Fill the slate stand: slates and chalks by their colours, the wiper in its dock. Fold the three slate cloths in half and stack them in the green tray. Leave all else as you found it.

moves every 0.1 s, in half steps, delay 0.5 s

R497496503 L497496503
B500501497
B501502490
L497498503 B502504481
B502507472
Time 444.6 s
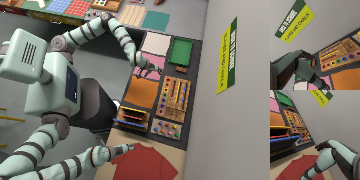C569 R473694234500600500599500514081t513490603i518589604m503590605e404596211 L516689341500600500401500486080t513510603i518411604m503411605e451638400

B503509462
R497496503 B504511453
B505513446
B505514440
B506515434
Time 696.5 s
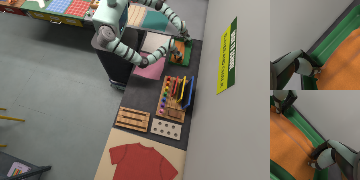C569 R580760418500600500594500467016t513525604i518554605m503553605e500709378 L605761459499600500404500528000t514467605i518459605m503462603e538706525

R498508494500496500500
R498510491500494500500
R498508491
R497508497
R497506500
hold
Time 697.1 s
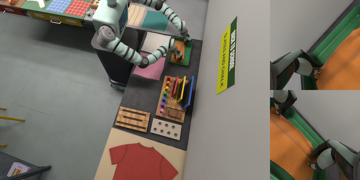C569 R580760418500600500595500468018t513524604i518555606m503555605e499709377 L605761459499600500404500528000t514467605i518459605m503462603e538706525

hold
hold
Rt500505500i500494500m500495500
hold
Ri500494500m500495500
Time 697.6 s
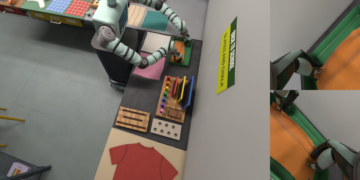C569 R580763417500600500595500470018t513524604i518555606m503555605e499710377 L605761459499600500404500528000t514467605i518459605m503462603e538706525

Rt500504500i500493500m500495500
Rt500504500i500494500m500495500
Rt500504500i500493499m500494500
Rt500504500i500493498m500494499
Rt500504500i500494498m500494499
Rt500505500m500494500
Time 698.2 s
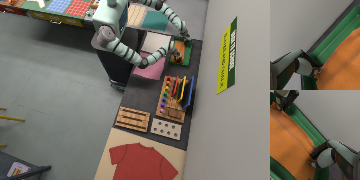C569 R580763417500600500595500470007t513529604i518548606m503549605e499710377 L605761459499600500404500528000t514467605i518459605m503462603e538706525

Rt500507500m500495500
Rt501511496i499494498m500497498
Rt503527488i497484493m501491495
Rt505539476i496475486m502486491
Rt506541474i496473484m502486491
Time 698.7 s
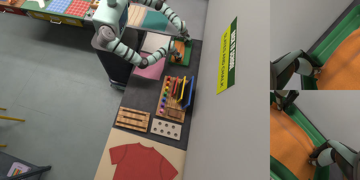C569 R580763417500600500595500470000t513531605i518542605m503542606e499710377 L605761459499600500404500528000t514467605i518459605m503462603e538706525

hold
Ri496475484m502486491
hold
hold
hold
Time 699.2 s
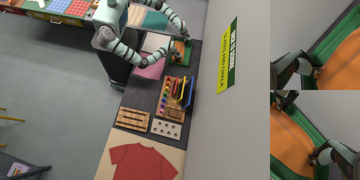C569 R580763417500600500595500470000t512534605i518540605m503540605e499710377 L605761459499600500404500528000t514467605i518459605m503462603e538706525

hold
R499496498501498502500
R500492497501496502500
R503492497500496500500
R505492496500494500500
R506494495500494500500
R506496495500496500500
R506496495500496500500
R505496496502496499500
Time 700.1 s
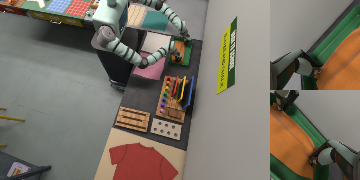C569 R580762416499600500596501472000t512534605i518539605m503540605e499709377 L605761459499600500404500528000t514467605i518459605m503462603e538706525

hold
R499496498499498498500
hold
R497498500500500500500
hold
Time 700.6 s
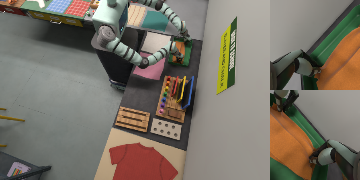C569 R583762415499600500597501476000t512534605i518539605m503540605e500708376 L605761459499600500404500528000t514467605i518459605m503462603e538706525

hold
L499498498
R497498500500502500500 L502498499
R497500500 L503500497
R496500501500502500500 L502500499500500497500
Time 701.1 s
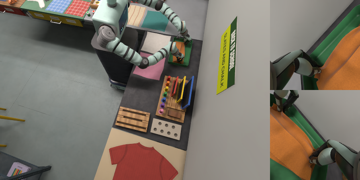C569 R583762415500600500597500477000t512534605i518539605m503540605e500708376 L605761459499600500404500528000t514467605i518459605m503462603e538706525

R496500501500502500500 L502498499
R497498500500502500500 L502498499
L500498500
hold
hold
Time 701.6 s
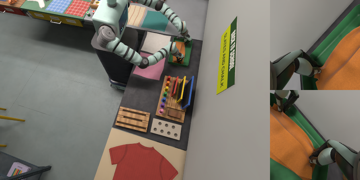C569 R583762415500600500597500476000t512534605i518539605m503540605e500708376 L606761459500600500404500528000t514467605i518459605m503462603e538707524

hold
R499498498t506537478i496478487m501488493
R502498499t504525489i498488494m501494496 L499498498i496527483
R503498497t501503497i499504499m500505499 Lt503469483i497520489m501505497
R503498497t501502500i500503501m500503500 L499496498t501485494i499507496m500499500
R503498497500502500500t501495499i499509500m499508500 Lt499500499i500494500m500491502
R503496497t502497500i500506500m500505500 L500496500t499499500i499497500m499494502
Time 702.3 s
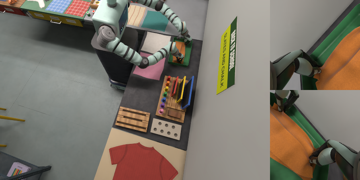C569 R583763415500600500597500475000t512534605i518539605m503540605e500708377 L607762459501600500404501528000t514467605i518459605m503462603e538707524

R504496499t502491499i499511498m500510499 Lt499504500i499494500m500491502
R504496499t500497500i500503500m500502500 Lt499503500m500495501
R502496499t500494500i500505500m500505500 Lt500504500i500496500m500496500
R502496499m500503501 L499496498t500502500i500498500m500499500
R503496497t500491500i500508500m500509500 Lt500502500m500499500
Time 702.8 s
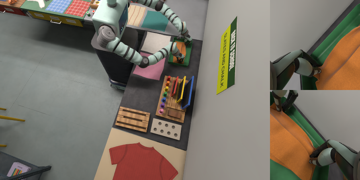C569 R584763415499600500597501474003t513532604i518547605m503547605e500708378 L607762459500600500404501528000t513467605i518454605m503455605e538706523

R503496497t500497500i500502500m500503500 Lt500502500i500499500m500499500
R502498499t500494500i500506500m500506500 L500498500501500502500
R502498499t500498500i500502500m500502500 Lt500502500i500498500m500498500
R503496497499502498500t500492500i500508500m500507500
R503496497t500498500i500502500m500502500 Li500498500m500498500
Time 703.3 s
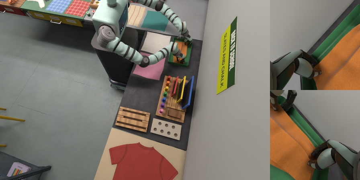C569 R586763414500600500597501475019t513524604i518555605m503555605e501707379 L607761459501600500404501528008t513471605i517450605m503450606e538706523

R503496497t500493500i500506500m500506500 L499496498t500501500
R502496499t500494500i500505500m500506500
Rm500505500
R499498498t500497500
hold
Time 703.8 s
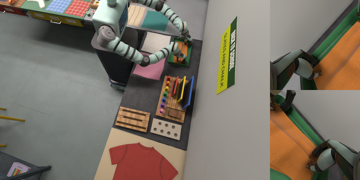C569 R587763414500600500596500474033t513517604i518562605m503562605e502707380 L608762459500600500404500528012t512473605i517448605m503448606e538706523

R497496500
hold
hold
hold
R497490500 L500490500
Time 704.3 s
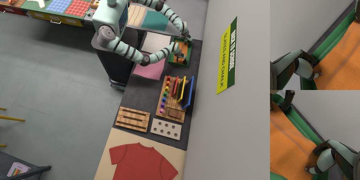C569 R588763414500600500596500474044t513511604i518567605m503567605e502707381 L608762458500600500404500528014t512474605i518447605m503447606e539706522

R497484500 L502484499
R497482500501502502500 L502482499
R496480498 L502482499
R496480498502502499500 L502480499
R496480498 L499478498499502498500t500502500i500498500m500498500
R493474498 L491474502t500503500i500497500m500497500
R487466498e502486487 L485470505500500500500t500502500i500498500m500498500
R483464496e500486482 L481468506t501505500i500495500m500495500
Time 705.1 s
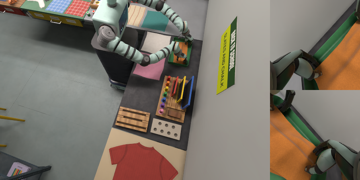C569 R588760414499600500596501473044t513511604i518567605m503567605e502706380 L609759458500600500404500528014t512474605i518447605m503447606e539705522

R482464494 L480468504t501502500i500499500m500499500
R486470496 L483474504t500505500i500495500m500495500
R490476498 L488480502
R493488498 L493488501
R496494498
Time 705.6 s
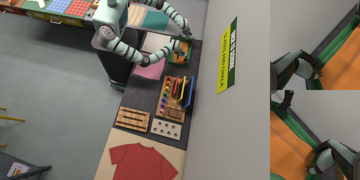C569 R586754413500600500596500472044t513511604i518567605m503567605e502703376 L607753459500600500404500529019t512476605i518445605m503445606e539703526

hold
hold
R489498496i500501500m500501500 L487496498t500501500i500499500m500499500e503496500
R477498491t500499500i500502500 L475496492t500502500
R463496487500502500500 L461496486t500503500i500498500m500498500
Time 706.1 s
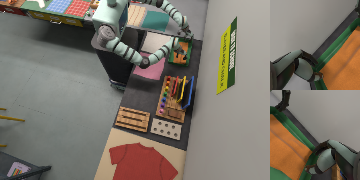C569 R584748412500600501596500472044t513511604i518567605m503567605e501703373 L604748459500600500404500528029t512481605i518439605m503439606e539702528

R452496481t500498500i500502500m500502500 L448498479t500502500
R440498475 L435498474t500504500i500497500m500497500
R430500473t500498500i500502500m500503500 L426498471t501502500i500499500m500499500
R426500471498502501500t500498500 L420498468500502500500t501504500i500496500m500496500
R422498470t500498500i500502500m500502500e454504450 L419498469t500501500i500498500m500498500
R422498470t500497500i500502500m500502500 L419498469t500505500i500495500m500495500
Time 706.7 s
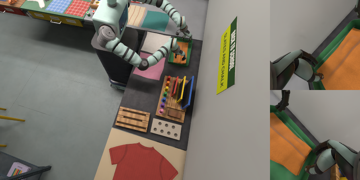C569 R578748410500600500596500471046t513510604i518569605m503568605e497705367 L598748457501600500404501528033t512483605i518438605m503438606e539703530

R422500470i500502500 L419500469t500502500i500498500m500499500
R422500470500502500500t500497500i500502500m500502500 L420500468t500506500i500494500m500495500
R422500470i500502500m500502500 L420498468t500502500i500498500m500498500e492518472
R423500471t500498500i500503500m500503500 L419498469t500506500i500494500m500494500
R426502471t500498500 L420498471500502500500t500502500i500498500m500498500
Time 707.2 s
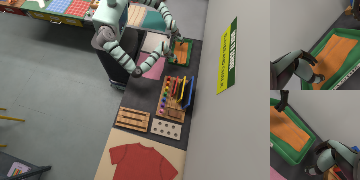C569 R559748402501600500596499471051t513508604i518571605m503571605e484708353 L578748449501600499404501529040t513487605i518434605m503434606e536709529

R430508473 L423504471t500505500i500495500m500495500
R435514476 L427508473i500498500
R441518477 L434516475i500497500
R445522479 L441520477e480524467
R448524482e456488482 L443524480e480522470
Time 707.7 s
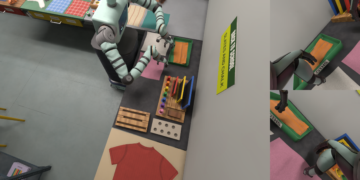C569 R538749394502600500595498470058t513504604i518575605m503575605e467708341 L556749440501600499404501529051t513493605i518428606m503429606e532715522

R448522482 L445526481
R448522482 L445524481
R452520483 L449524483
R464520489 L460522487
R476520494 L472520492
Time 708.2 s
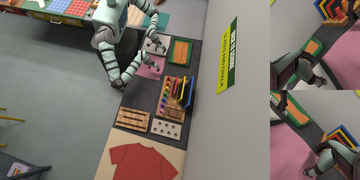C569 R521754387501600500595499470060t512503604i518575605m503575605e451706334 L537753433501600499405501530059t513496605i518424606m503425606e526724513

R489516496 L487518498500500500500
R497512500 L496514501
Le507494499
hold
hold
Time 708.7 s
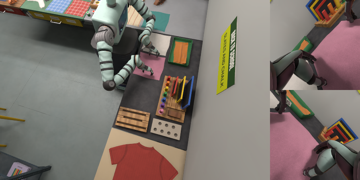C569 R509761382501600500595499470060t512503604i518575605m503575605e440703332 L524761428501600499405501530059t513496605i518424606m503425606e519729507

hold
hold
L500498503
R500498506
L498498504
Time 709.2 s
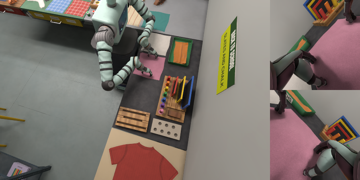C569 R509763382501600500595499470060t512503604i518575605m503575605e440704332 L523763428501600500405501530059t513496605i518424606m503425606e520729507

R500496503
L500496503
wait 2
R498500501 L500500503
R498502501 L498502504
R498502501
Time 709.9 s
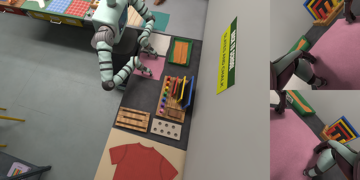C569 R509763382501600500595499470060t512503604i518575605m503575605e440704332 L524763428501600500405501530059t513496605i518424606m503425606e520729507

R500500500 L497500503
R500500500497500500500 L498502504500502500500
R498500501 L498502504
R500500503 Lt500501500m500500499
hold
hold
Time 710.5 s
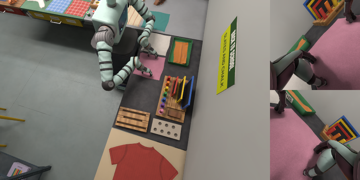C569 R509764382501600500595499470060t512503604i518575605m503575605e440705332 L524764428501600500405501530059t513496605i518424606m503424606e520729508

Rt501503500i500496500m500497500 Lt499499499i500502499m500503500
R498500501t501506500i500494500m500495500 Lt499497500i500504500m500505501
Ri500494500 Lt499496500i500505500
Ri500494500m500495500 Lt499495500i500506500m500505500
Rt500506500i500494500m500495500 Li500505500m500505500
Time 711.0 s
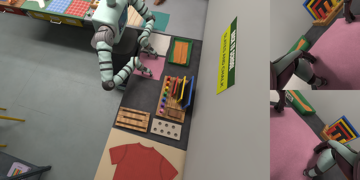C569 R509765382501600499595499470060t512503604i518575605m503576605e440705333 L523764428501600500405501531059t513496605i518424606m503424605e520729508

Li500505500
Rt500506500i500495500m500495500 Lt500495500i500505500m500505500
Rt500506500i500495500m500495500 Lt500495500i500505500
Lt500495500i500505500m500505500
Rt501506500i500495500m500495500 Lt500495500i500505500m500505500
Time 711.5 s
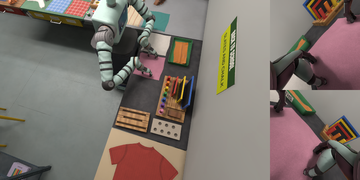C569 R509765382501600499595499470053t512505604i518567605m503572605e440705333 L523764428501600500405501531053t513495604i518431605m503426605e520729508

Ri500495500m500495500 L498502501t500495500i500505500m500505500
Rt501506500m500495500 Lt500495500i500505500m500505500
Rt500506500i500495500m500495500 Li500505500
Ri500495500m500495500 Lt500499500i500506500m500505500
Rt500506500i500495500m500495500 Li500506500m500505500
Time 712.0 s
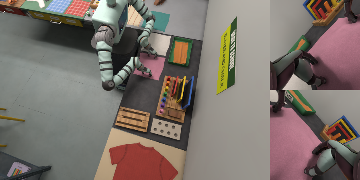C569 R509764382501600499595499470045t512507604i518561605m503569605e440705333 L523764428501600500405501531047t513493604i518438605m503428605e520729508

Rt500506500i500495500m500494500 Lm500505500
Ri500494500m500494500 Li500502499m500505500
Rt500505500i500493499m500494499 Lm500505500
Rt500505500i500497499m500494499 Lm500505500
Rt500505500i500498499m500494500 Lm500506500
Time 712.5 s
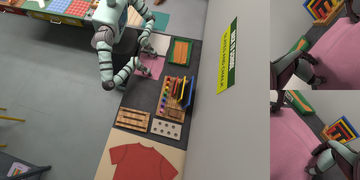C569 R509764382501600499595499470037t512511604i518556606m503565606e440705333 L524764428502600500405502531042t513492604i518441606m503433605e520729508

Rt500505500 Lt500492500i500504499m500503499
Rt500506500m500495500 Lt501476496i499514496m500508498
Rm500494500 Lt503462489i499522492m501513496
Rt500506500 Lt504459485i499522490m501514495
Rt500507500m500495500 Lt503471487i500517492m500513496
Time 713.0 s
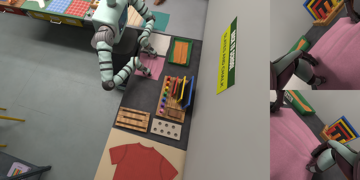C569 R509764382501600499595498470027t512516605i518554606m503557605e440705333 L524764428502600500405502531040t513492604i518443605m503436606e520729508

Rt500503500m500494500 Li499516493m500510498
Rm500494500 Lt502483492i499518492m500507499
Rm500494500 Lt504484492i499519491m500506499
Rm501494499 Lt505483491i498520490m500507499
Rm501493499 Lt505481489i498521489m500508498
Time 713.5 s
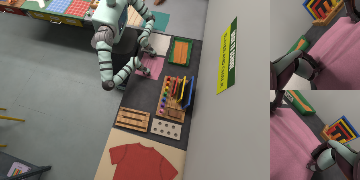C569 R509764382501600499595499470020t512519605i518552605m503550606e440705333 L523765428501600500405501531000t515462598i518457601m504451601e520729508

Rt501512498i500496499m501497498 Lt506480488i498521488m501509497
Rt503527492i499486495m500494496 Lt506479487i497520488m501509496
Rt505539483i499478490m501491494 Lt507480488i498516490m501509496
Rt505537480i499479489m501489494
Lt507479487
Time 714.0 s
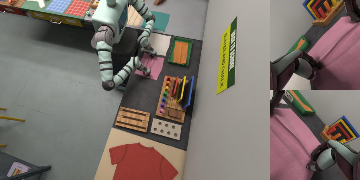C569 R509764382501600499595499470016t512518605i518552605m504542606e440705333 L523765428501600500405501531000t511460599i517463602m503456602e520729508

Rt505531482i500483491m502489494 Li498515490m500510496
Rt505532481i499482490m502488493 Lt502506506i501493504m499500503
Rm502487493
Ri499481490 Lt502505505i501494503m499502502
R500498503t504533481 L500498503t503500502m500504500
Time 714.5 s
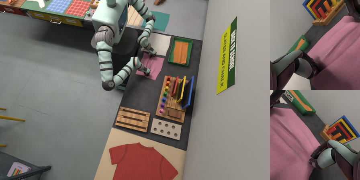C569 R509765382501600499595499470000t513532603i517543602m503539604e440705333 L523765428501600500405501531000t510459599i517469601m504457603e520729508

Ri498480489m502487492 Lt503499501m500505500
R498498501t504534480 L500500503t503497500i500502499m500502499
R498498501m502487492 Lt504485493i498512494m501507496
Ri498480488 Lt506473483i496520488m501512492
Lt508467477i495524484m501515491
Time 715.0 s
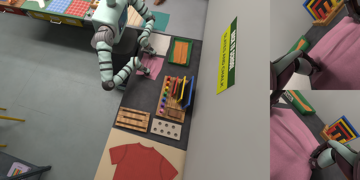C569 R509765382501600499595499470000t514532603i518543603m503538604e440705333 L523764428501600500405501531000t510460603i518462604m503458606e520729508

Lt507468478m501515491
hold
Li496520486
Lt507470479i496519487
hold
hold
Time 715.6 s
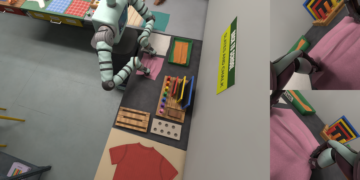C569 R509765382501600499595499470000t514532603i518542603m503538605e440705333 L523764428501600500405501531000t511457603i518465603m504458606e520729508

Lt507472480
hold
hold
hold
hold
hold
hold
Lt507474481
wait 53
L497496503t507475482
L498492501t506480487i497515490m502511493
L498490501t503497497i499502498m501503497
L497488500t502509503i500494502m501499499
L497484500t502517504i501486503m501492500
L498480501t501513504i502490504m500496500
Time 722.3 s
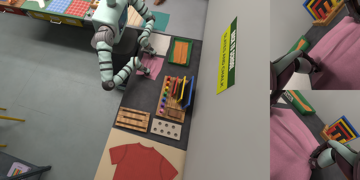C569 R509765382501600499595499470000t514532603i518542603m503538605e440705333 L523764428501600500405501531000t511452600i517466602m503459605e520729508

L497480503t500518504i502484504m500492500
L496482501t500515504i502488505m500496501
L494486502500498500500t499521504i503482505m500491501
L491490502t499517504i504486506m500495501
L490494503t499522504i504482505m500490501
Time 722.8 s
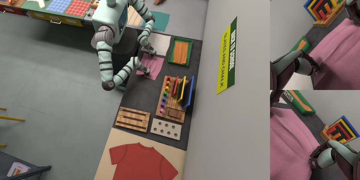C569 R509765382501600499595499470000t514532603i518542603m503538605e440705333 L523761428501600500405501531000t511454599i517464601m503456605e519729507

L490498503t500509502i501494502m501498501
L491498502t501509501i500492500m501494500
L491498502t501503501i499497499m501498500
L490498503t501508501i499492499m500493500
L491498502t501511501i499489499m500489500e502498499
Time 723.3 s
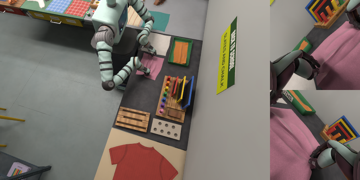C569 R509765382501600499595499470000t514532603i518542603m503538605e440705333 L522758428501600500405501530008t510470602i521450607m503448605e517731506

L494498502i498490500
hold
L498496501t501503500i498497499
Li499499499
hold
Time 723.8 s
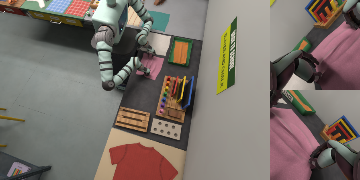C569 R509764382501600499595499470000t514532603i518542603m503538605e440705333 L519758428501600500405501530029t511481604i520440606m504440605e516732506

hold
hold
hold
L500506503
L500512503
L500514503
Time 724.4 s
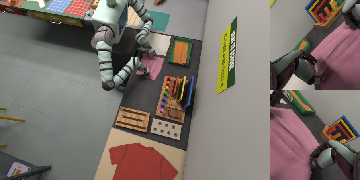C569 R509765382501600499595499470000t514532603i518542603m503538605e440705333 L519758428501600500405501530042t512488604i518433605m504434605e516732506

L500514503500502500500
L500512503
L498510501
L498506501
L500504503
L500504503
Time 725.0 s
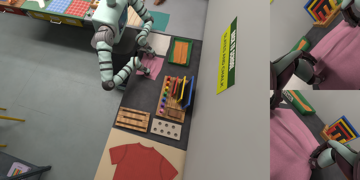C569 R509765382501600499595499470000t514532603i518542603m503538605e440705333 L519762428501600500405501530042t512488604i518433605m504434605e517731507

L498504501
hold
hold
Lt501503500i500497500m500496500
Lt501504501i500496501
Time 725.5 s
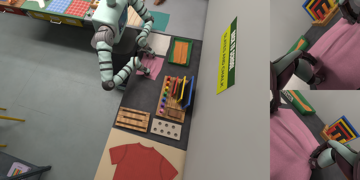C569 R509765382501600499595499470000t514532603i518542603m503538605e440705333 L519764428501600500405501531042t512488604i518433605m504434605e517731507

Li500496500m500495501
Lt501504501i500496500
Lt501507501i500494500m500495501
Lt501508500i500497500
Lt502508500i500499500m500495500
L497502503t502509500i500501500m500496500
Lt502510499i500499500m500493500
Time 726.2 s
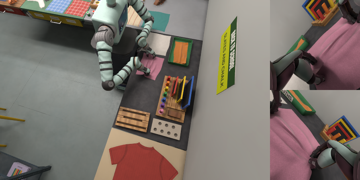C569 R509765382501600499595499470000t514532603i518542603m503538605e440705333 L519764428501600500405501531045t512489605i518430605m503430605e517731507

L497502503498500501500t501511499
Lt501513499i500496500m500492500
hold
L498500504t499501500i500495500m500491500
Lt499497500i500496500m500491500
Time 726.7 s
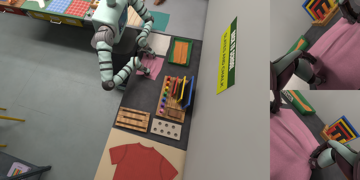C569 R509765382501600499595499470000t514532603i518542603m503538605e440705333 L519764428501600500405501531052t513492605i518428605m503427605e517731507

Lt499498501i500495500m500489500
Li500497500m500490500
Lt500503500i500496500m500489500
hold
Lt500506499i500496500m500491499
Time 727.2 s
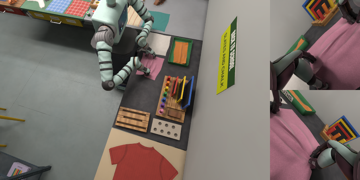C569 R509764382501600499595499470000t514532603i518542603m503538605e440705333 L519764429501600499405501531068t513503604i518422606m503421605e517731508

L498500504m500493499
Lt500507498i500496499m500493499
Lt500506498
L498500501500498500500t500506498m500503501
Lt500501500i500497499m500506501
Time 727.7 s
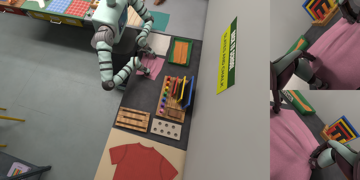C569 R509764382501600499595499470000t514532603i518542603m503538605e440705333 L519764429501600499405501531078t513504605i518416606m503411605e517731508

Lt500498501m500507501
Li500496499m500507501
Lm500507501
L498498504500500503500i500497499m500507501
L498498504501500504500t500496501i500503501m500505501
